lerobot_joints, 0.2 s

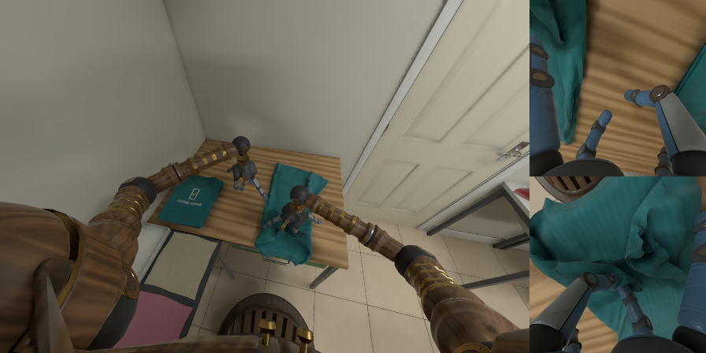R joints 41 45 -99 103 44 -93 50, 548 -51 818, 0 -1 -100, 97 26 0, 3, tips 0 -10 178, 146 0 157, -1 13 179, -143 0 160. L joints 47 60 -90 94 60 -92 15, 692 229 917, 0 0 -100, -86 51 0, 40, tips 0 30 179, 145 0 159, 0 -30 179, -145 0 159. Torso joints 455. Base. Head 11 49. Camera 114 15 1696, 64 12 -76, 18 -98 0
{"right_j1.pos": 40.8, "right_j2.pos": 44.9, "right_j3.pos": -99.3, "right_j4.pos": 103.4, "right_j5.pos": 43.7, "right_j6.pos": -93.2, "right_j7.pos": 50.1, "right_grip.pos": 1, "right_thumb_x.pos": 0.0, "right_thumb_y.pos": -9.6, "right_thumb_z.pos": 178.1, "right_index_x.pos": 145.8, "right_index_y.pos": 0.0, "right_index_z.pos": 157.1, "right_middle_x.pos": -1.5, "right_middle_y.pos": 12.8, "right_middle_z.pos": 179.1, "right_ring_x.pos": -143.4, "right_ring_y.pos": 0.0, "right_ring_z.pos": 159.9, "left_j1.pos": 47.5, "left_j2.pos": 60.2, "left_j3.pos": -90.0, "left_j4.pos": 93.7, "left_j5.pos": 59.9, "left_j6.pos": -91.8, "left_j7.pos": 14.9, "left_grip.pos": 20, "left_thumb_x.pos": 0.0, "left_thumb_y.pos": 29.8, "left_thumb_z.pos": 178.7, "left_index_x.pos": 144.6, "left_index_y.pos": -0.1, "left_index_z.pos": 158.9, "left_middle_x.pos": 0.1, "left_middle_y.pos": -29.7, "left_middle_z.pos": 178.6, "left_ring_x.pos": -144.8, "left_ring_y.pos": 0.0, "left_ring_z.pos": 158.7, "t1.pos": 454.9, "forward.pos": 0.0, "left.pos": 0.0, "turn_left.pos": 0.0, "pan.pos": 10.6, "tilt.pos": 49.0}

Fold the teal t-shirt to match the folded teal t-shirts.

{"right_j1.pos": 40.9, "right_j2.pos": 45.0, "right_j3.pos": -99.3, "right_j4.pos": 103.6, "right_j5.pos": 43.8, "right_j6.pos": -93.3, "right_j7.pos": 50.1, "right_grip.pos": 2, "right_thumb_x.pos": 0.0, "right_thumb_y.pos": -18.6, "right_thumb_z.pos": 179.1, "right_index_x.pos": 145.4, "right_index_y.pos": 0.0, "right_index_z.pos": 157.4, "right_middle_x.pos": 0.5, "right_middle_y.pos": 17.8, "right_middle_z.pos": 179.1, "right_ring_x.pos": -147.3, "right_ring_y.pos": 0.0, "right_ring_z.pos": 156.0, "left_j1.pos": 47.5, "left_j2.pos": 60.2, "left_j3.pos": -90.0, "left_j4.pos": 93.7, "left_j5.pos": 60.0, "left_j6.pos": -91.8, "left_j7.pos": 14.9, "left_grip.pos": 20, "left_thumb_x.pos": 0.0, "left_thumb_y.pos": 29.3, "left_thumb_z.pos": 178.3, "left_index_x.pos": 146.4, "left_index_y.pos": -0.1, "left_index_z.pos": 157.0, "left_middle_x.pos": 0.1, "left_middle_y.pos": -30.1, "left_middle_z.pos": 178.8, "left_ring_x.pos": -146.4, "left_ring_y.pos": 0.0, "left_ring_z.pos": 157.9, "t1.pos": 454.9, "forward.pos": 0.1, "left.pos": -0.1, "turn_left.pos": 0.0, "pan.pos": 10.6, "tilt.pos": 49.0}
